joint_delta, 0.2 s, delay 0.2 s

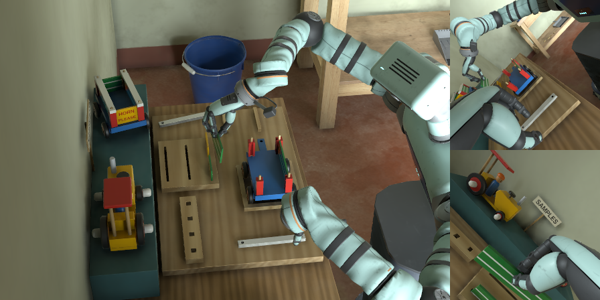R joints 123 62 -74 102 -141 93 -139, 643 -104 173, 19 1 -98, 98 3 19, 0, tips 12 30 104, 17 41 105, 3 44 105. L joints 98 87 -48 105 159 -96 -10, 498 218 157, 0 0 -100, -7 100 0, 15, tips 13 -20 104, 13 -59 105, 5 -37 62. Torso joints 88. Base. Camera 714 1273 1339, -5 -75 -66, -100 7 0

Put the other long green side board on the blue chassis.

R565501500618503600567500t503514495i500494497m500498499 L500499500500499500500499t500500500i499500500m500500500 B500500500
